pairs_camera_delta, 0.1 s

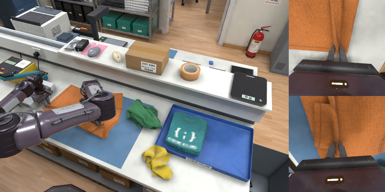R -273 160 1179, 1 70 71, 47 -63 62, 14. L -627 56 1286, 1 70 71, -47 63 -62, 15. Base. Camera 975, -1 -70 -72

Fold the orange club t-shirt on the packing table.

R: position x=+0 y=+0 z=+0 grip=+7 | L: position x=+0 y=+0 z=+0 rotation rx=+0.0 ry=+0.0 rz=-0.1 grip=+7 | base forward=+0 left=+0 turn_left=+0.0
